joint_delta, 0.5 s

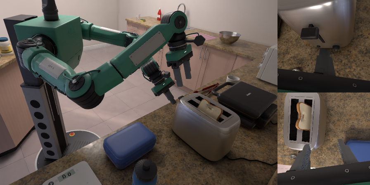R joints 87 39 -53 78 -120 110 61, 734 -353 334, 33 -12 -94, -55 -83 -8, 60. L joints 83 -3 -91 69 -133 58 24, 736 -198 121, 64 -30 -71, -72 -57 -40, 0. Torso joints 696. Camera 601 -971 648, -5 84 -53, 99 9 5

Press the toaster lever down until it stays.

R500501500500500500500500 L534476609367739574366501
